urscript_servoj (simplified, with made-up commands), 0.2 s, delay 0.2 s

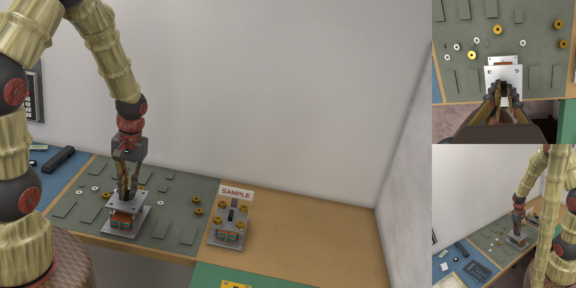R joints -5 -2 36 114 0 31 -16, 437 34 107, 0 0 -100, 35 -94 0, 13. Torso joints 206. Base. Camera -430 -691 883, 78 41 -47, 52 -85 12
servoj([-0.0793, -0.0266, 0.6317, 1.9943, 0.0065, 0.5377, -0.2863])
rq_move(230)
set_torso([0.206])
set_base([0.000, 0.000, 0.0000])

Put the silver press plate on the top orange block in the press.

servoj([-0.0809, -0.0219, 0.6335, 1.9913, 0.0032, 0.5354, -0.2957])
rq_move(244)
set_base([0.000, 0.000, 0.0001])
